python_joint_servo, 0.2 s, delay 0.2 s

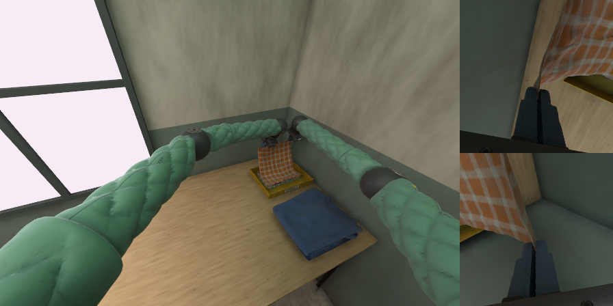R joints 71 22 -66 47 51 -58 -90, 1171 -264 243, 56 -1 -83, 75 44 50, 2. L joints 82 0 -95 47 56 -81 -6, 1060 -73 244, 38 32 -87, -75 -44 -49, 2. Torso joints 846. Base. Head 8 35. Camera 159 8 821, 80 11 -58, 14 -99 0
right.servo_j([1.244, 0.381, -1.149, 0.823, 0.892, -1.018, -1.570])
right.gripper.move(0.002)
left.servo_j([1.430, -0.006, -1.655, 0.817, 0.985, -1.408, -0.099])
left.gripper.move(0.002)
torso.move(0.846)
base.move(0.000, 0.000, 0.000)
head.move(0.138, 0.610)

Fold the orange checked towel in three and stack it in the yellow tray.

right.servo_j([1.245, 0.329, -1.148, 0.724, 0.892, -0.974, -1.606])
right.gripper.move(0.005)
left.servo_j([1.409, -0.029, -1.653, 0.743, 0.974, -1.369, -0.132])
left.gripper.move(0.000)
